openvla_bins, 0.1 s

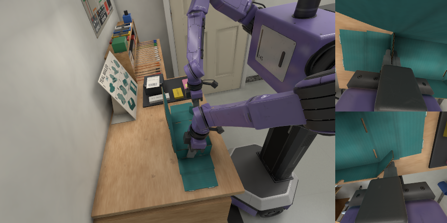R 143 -22 880, 15 73 67, -8 -67 74, 0. L 93 171 714, -14 74 66, -6 -67 74, 6. Base. Camera 642, -15 -73 -67

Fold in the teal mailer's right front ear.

124 135 121 128 128 128 0 128 128 128 128 128 128 12 128 128 128
